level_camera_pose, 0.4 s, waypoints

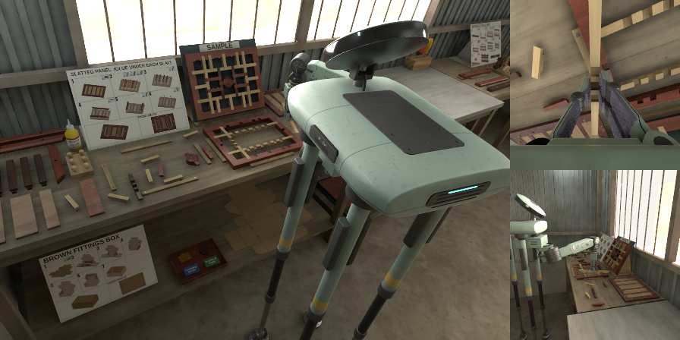R 243 776 1358, 0 100 1, -98 0 -19, 13. Base. Camera 861, 7 63 77, 99 -11 0
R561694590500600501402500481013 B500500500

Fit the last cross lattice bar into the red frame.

R548696581500600500411500454000 B499500500
